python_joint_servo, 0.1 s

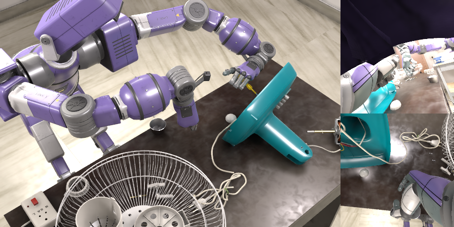R joints 136 -16 -86 61 -77 87 -76, 439 260 88, -61 39 -69, 65 -24 -72, 16, tips 17 25 106, 17 68 107, 6 44 74, -10 40 66. L joints -40 100 45 57 18 100 80, 445 433 77, 8 -82 -57, -42 49 -77, 0, tips 54 -100 78, 23 -46 56, 5 -44 52, -12 -42 47. Torso joints 213. Camera 1203 -369 1143, -55 40 -73, 61 79 -3
right.servo_j([2.375, -0.279, -1.505, 1.073, -1.350, 1.510, -1.325])
right.gripper.move(0.016)
right.move_thumb(0.017, 0.025, 0.106)
right.move_index(0.017, 0.068, 0.107)
right.move_middle(0.006, 0.044, 0.074)
right.move_ring(-0.010, 0.040, 0.066)
left.servo_j([-0.698, 1.747, 0.780, 0.989, 0.308, 1.742, 1.399])
left.gripper.move(0.000)
left.move_thumb(0.054, -0.100, 0.078)
left.move_index(0.023, -0.046, 0.056)
left.move_middle(0.005, -0.044, 0.052)
left.move_ring(-0.012, -0.042, 0.047)
torso.move(0.213)

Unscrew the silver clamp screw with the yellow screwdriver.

right.servo_j([2.376, -0.278, -1.504, 1.075, -1.349, 1.511, -1.324])
right.gripper.move(0.015)
right.move_thumb(0.017, 0.026, 0.106)
right.move_index(0.018, 0.069, 0.108)
left.servo_j([-0.580, 1.776, 0.786, 0.947, -0.046, 1.773, 1.367])
left.move_thumb(0.055, -0.100, 0.078)
left.move_index(0.023, -0.048, 0.055)
left.move_middle(0.005, -0.048, 0.052)
left.move_ring(-0.013, -0.044, 0.046)
